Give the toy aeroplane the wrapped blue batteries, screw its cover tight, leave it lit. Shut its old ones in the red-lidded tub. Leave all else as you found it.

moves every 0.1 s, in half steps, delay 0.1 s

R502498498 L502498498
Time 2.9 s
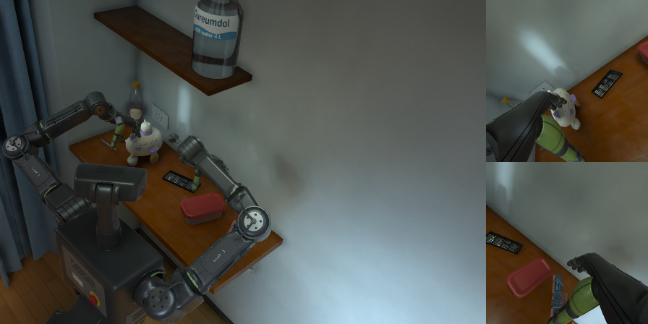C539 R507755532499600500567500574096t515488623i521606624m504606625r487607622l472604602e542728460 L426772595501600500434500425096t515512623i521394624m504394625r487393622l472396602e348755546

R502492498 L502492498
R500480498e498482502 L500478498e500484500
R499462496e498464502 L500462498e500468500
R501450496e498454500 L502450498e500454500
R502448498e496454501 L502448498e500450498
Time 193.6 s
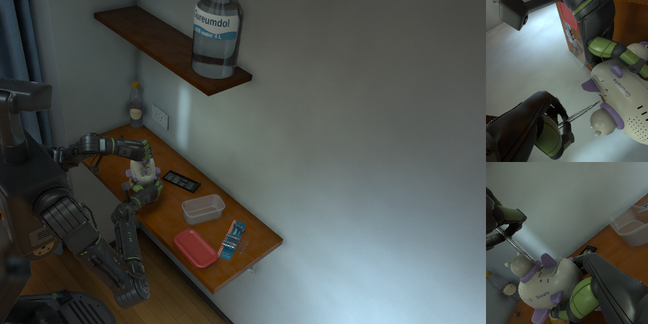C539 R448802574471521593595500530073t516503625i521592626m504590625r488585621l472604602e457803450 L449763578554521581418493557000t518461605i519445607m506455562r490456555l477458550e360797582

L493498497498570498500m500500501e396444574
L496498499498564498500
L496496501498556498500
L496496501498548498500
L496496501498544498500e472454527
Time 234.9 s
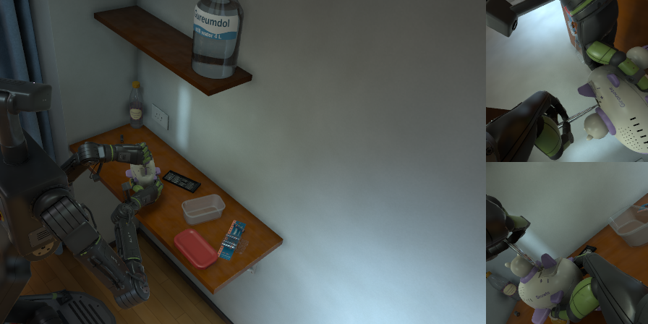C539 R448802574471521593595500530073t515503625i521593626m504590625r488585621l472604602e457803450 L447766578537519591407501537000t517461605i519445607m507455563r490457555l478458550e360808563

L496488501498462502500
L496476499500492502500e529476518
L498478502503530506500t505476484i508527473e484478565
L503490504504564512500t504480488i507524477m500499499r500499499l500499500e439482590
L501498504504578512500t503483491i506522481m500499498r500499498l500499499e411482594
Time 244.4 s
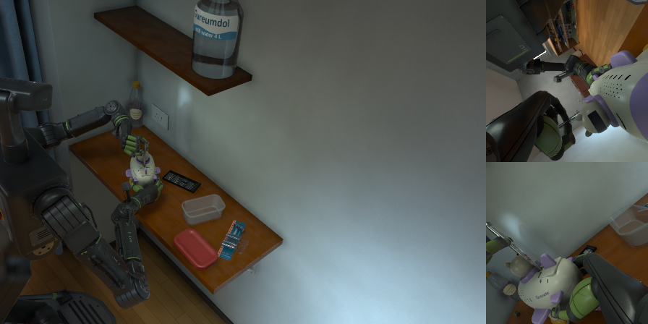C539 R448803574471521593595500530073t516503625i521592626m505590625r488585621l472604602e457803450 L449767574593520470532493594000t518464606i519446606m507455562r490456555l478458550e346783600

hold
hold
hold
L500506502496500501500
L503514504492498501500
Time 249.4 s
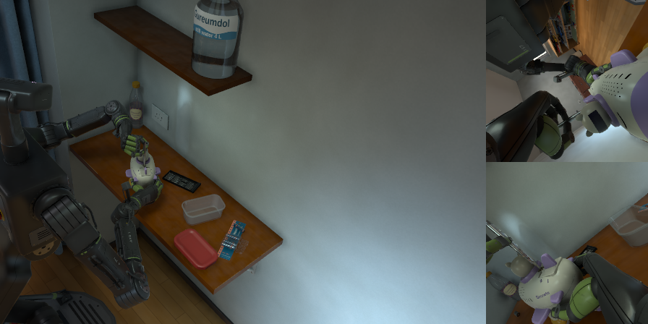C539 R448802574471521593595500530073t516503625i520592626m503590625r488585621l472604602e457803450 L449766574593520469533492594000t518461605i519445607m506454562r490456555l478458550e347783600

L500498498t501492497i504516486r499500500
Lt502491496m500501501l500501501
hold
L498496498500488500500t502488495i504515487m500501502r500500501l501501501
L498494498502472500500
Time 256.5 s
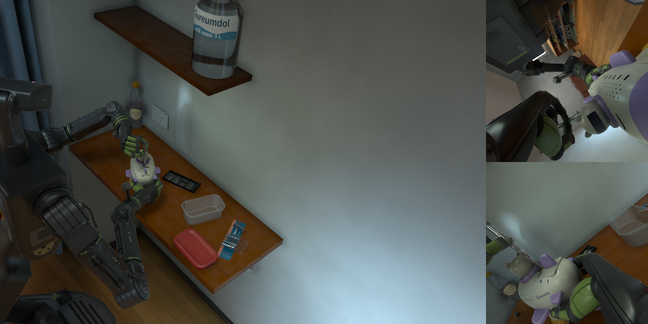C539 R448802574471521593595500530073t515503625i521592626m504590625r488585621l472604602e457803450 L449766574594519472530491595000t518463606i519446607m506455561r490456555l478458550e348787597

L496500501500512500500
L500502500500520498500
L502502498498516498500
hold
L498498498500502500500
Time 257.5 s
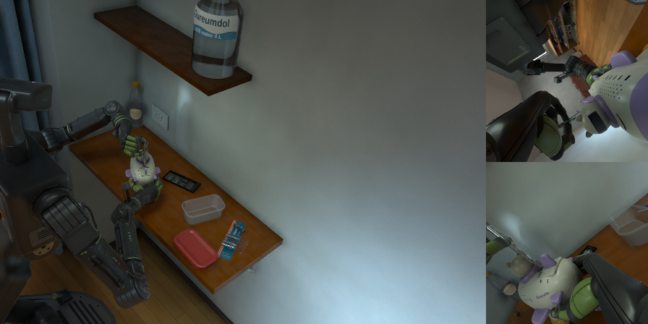C539 R448802574471521593595500530073t516503625i521592626m504590625r488585621l472604602e457803450 L448766574594520473529492595000t518463606i519446607m506455561r490456555l478458550e348787597

L496500499500514500500
L500502500500520498500
Rt505554487 L500502498500514500500
L498498498500508500500
hold
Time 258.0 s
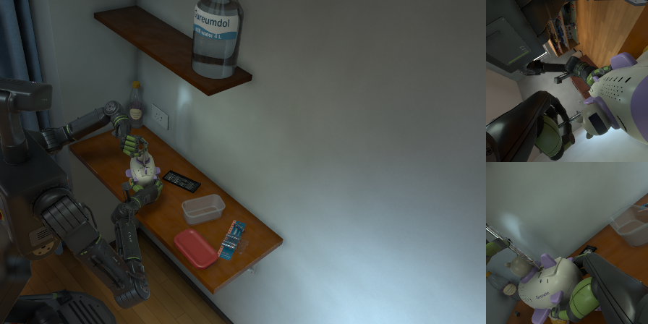C539 R448803574471521593595500530073t516503625i521592626m504590625r488585621l472604602e457803450 L448767574593520469533492594000t518463606i519446607m506455561r490456555l478458550e349786597

hold
L503494495500482502500
L505492495500468502500e466506501
L500496498500488500500t502486493i504516486m500500501
L496502499500516500500
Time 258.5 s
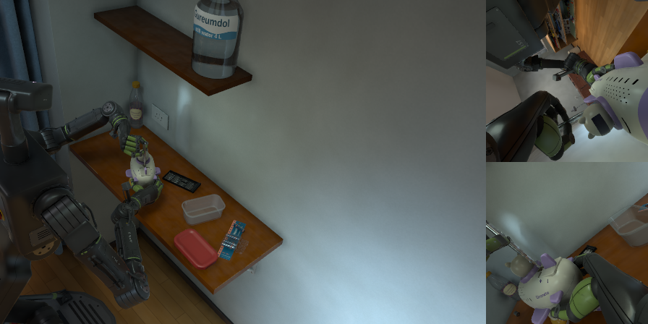C539 R448803574471521593595500530073t516503625i521592626m504590625r488585621l472604602e457803450 L449766574595521479523493597000t518463606i519446607m506455561r490456555l478458550e346787597

L498502500500520500500t502488494i504515488
L500500500500514498500
hold
L497498496500502500500
hold
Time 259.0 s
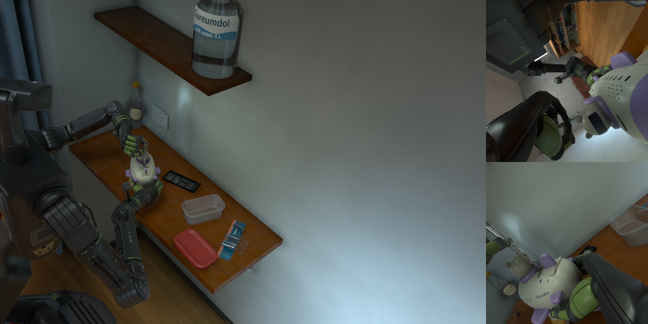C539 R448803574471521593595500530073t516503625i521592626m504590625r488585621l472604602e457803450 L448767574593520468534493594000t518463606i519446607m506455562r490456555l478458550e349786597

hold
hold
L500508502496498501500
L501516506492494501500
L500512502494474501500
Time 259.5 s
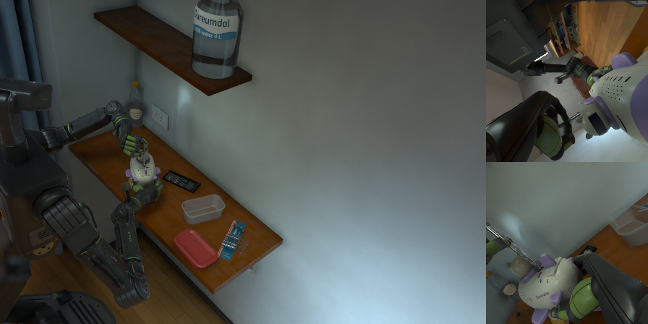C539 R448803574471521593595500530073t516503625i521592626m504590625r488585621l472604602e457803450 L448767574593520468534494594000t518463606i519446607m506455562r490456555l478458550e349786597

L500510498498452500500t502485492i504518485
L497510496500440498500t503481490i505520483
L495508497497438496500t504478487i506522480
L497508496498442498500t505476485i506524477
L499508496500446500500t506473481i507526473
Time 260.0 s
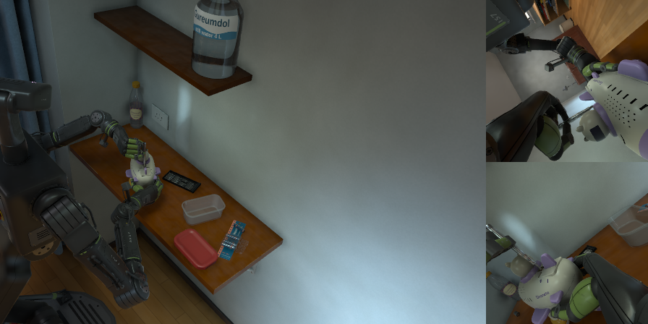C539 R448803574471521593595500530073t516503625i521592626m504590625r488585621l472604602e457803450 L448767576598517507493498600000t516462606i519445607m506455562r490456555l478458550e336792593

L499508494500448500500i508527472e501544453
L501508492498448500500e531570421
L501508494496444501500e550574399
Rt503554487m502480497 L501508496496440501500e562568386
L500508498496438503500e566552387
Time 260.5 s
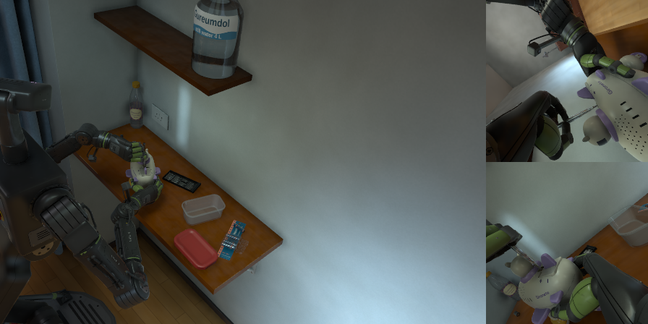C539 R448803574471521593595500530073t516503625i521592626m504590625r488585621l472604602e457803450 L448767576584516552447500585000t516461605i519445607m506455562r490456555l478458550e339804579

L500506500494436503500e562528414
L500506500494436503500e558508443
L500506500496438503500e562496466
L500504500499438504500e569486486
L498504500499438504500e577474499
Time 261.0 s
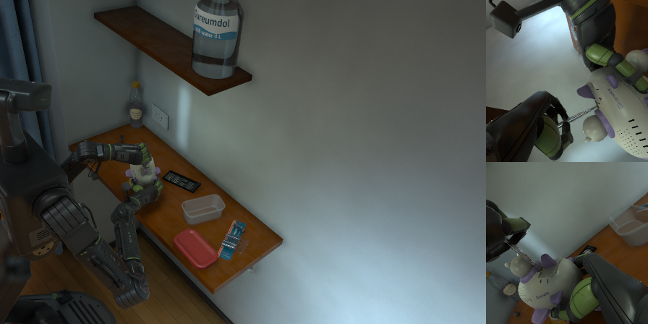C539 R448803574471521593595500530073t516503625i521592626m505590625r488585621l472604602e457803450 L447766578543520588410503543000t516461605i519444607m506455562r490456555l478458550e357810560

L498496500498448502500e569466514
L496482499500472500500e550468521
L496476501502506502500e512482528
L500484502503546510500t505477486i507526475e466492554
L501494504504572514500t505481489i506524479m500499498r499499499l500499499e430490583
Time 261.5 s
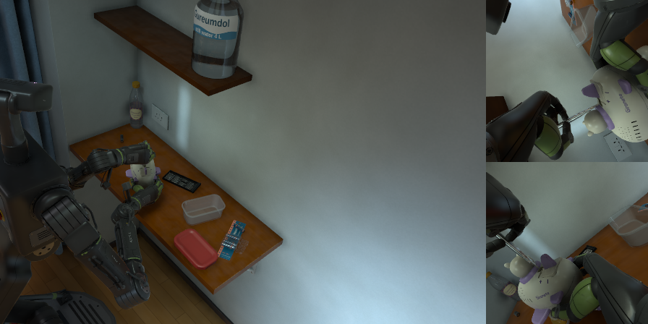C539 R448802574471520593595500530073t515503625i522592626m505590625r488585621l472604602e457803450 L446764578514522597401501514000t517461605i519445607m506455562r490456555l478458550e371803564

L501496504503578510500t504485492i505521482r499499498
L498498500501574504500m500500499r500500499
L496498499500572500500t504481490i506522480l500500501
L496498499498568498500t505477486i507524476m500501501r500500501e404454575
L496498501498560498500t505474483i507526473m500500501l501501501
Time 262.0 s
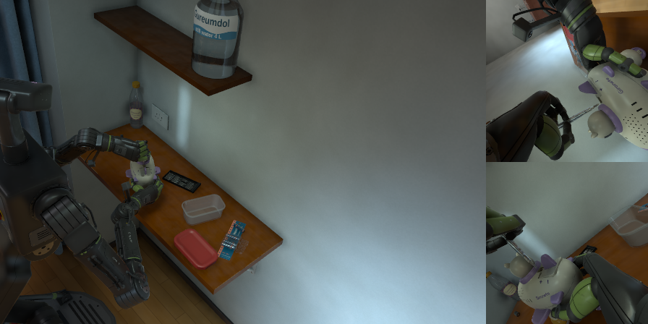C539 R448802574471521593595500530073t515503625i522592626m505590625r488585621l472604602e457803450 L449764577569521569431492572000t518462605i519445607m506454561r490456554l478457549e348797587

L496496501497554496500t505473482i508527472
L496498501498552498500t505474482m500500501r500501500
L496498503498550498500e475454534
L498498502498552498500e503492508
Rt505554487m500480497 L498498500498556498500t505476484i508526473e529514492
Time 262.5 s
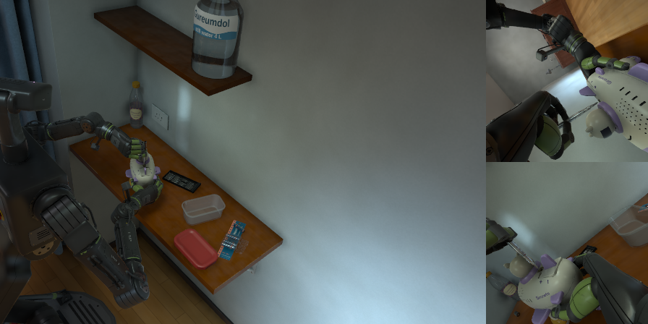C539 R448802574471521593595500530073t515503625i522592626m505590625r488585621l472604602e457803450 L449765576594522527474493596000t518461605i519445607m506455562r490457555l478458550e333783601

L498496498500558498500i508527473
L497498496499554496500t505475482i508527471
L497500496500546498500
L495502497500536500500t505476484i508526473
L497500496500522500500t504480488i507524477r500499500
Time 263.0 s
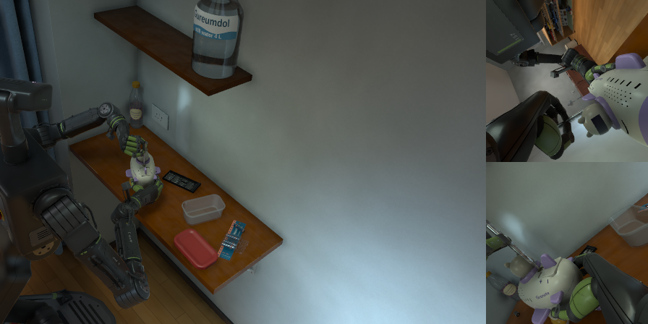C539 R448802574471521593595500530073t516503625i522592626m505590625r488585621l472604602e457803450 L449766574596521480522493597000t518461605i519445607m506455562r490457555l478458550e343784600

L497500496500512500500t503484492i506522481m500499498r500499499l500499499
L498500498t503488495i505519485
Lt502491497i504516487m500500499
Lm500501501l500500501
hold
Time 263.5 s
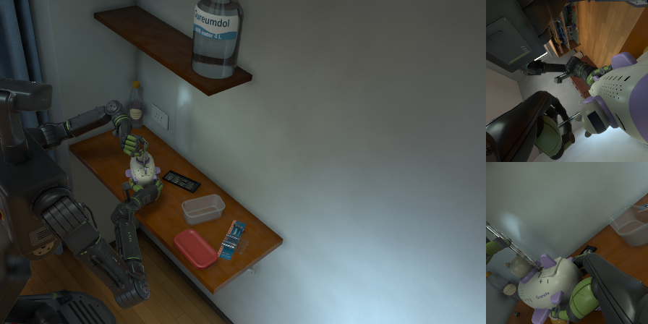C539 R448802574471521593595500530073t516503625i522592626m505590625r488585621l472604602e457803450 L448767574593521469533493594000t518462606i519445607m506454561r490456555l478457549e347783600

L500498498500496500500
L502496498500480500500t502489495m500500501r500501501l501501501
L501494496500472500500
L497496496500492498500
L498500498500516498500
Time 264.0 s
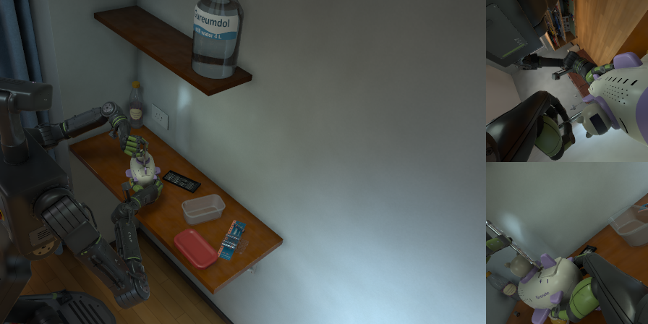C539 R448802574471521593595500530073t516503625i522592626m504590625r488585621l472604602e457803450 L449766574596521480522493597000t518463607i519446607m506455562r490457555l478458551e343784600

L500502500500520500500
L500500498500514500500
hold
L497498496
hold
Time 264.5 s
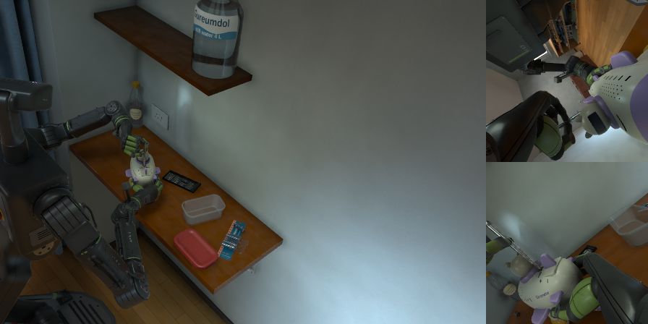C539 R448803574471521593595500530073t516503625i521592626m504590625r488585621l472604602e457803450 L449767574593520469533493594000t518463607i519446607m506455562r490457556l478458551e347783599

hold
L500496500502482500500
L500492502502470500500
L498494500500490500500
L498500500500516498500e515492504
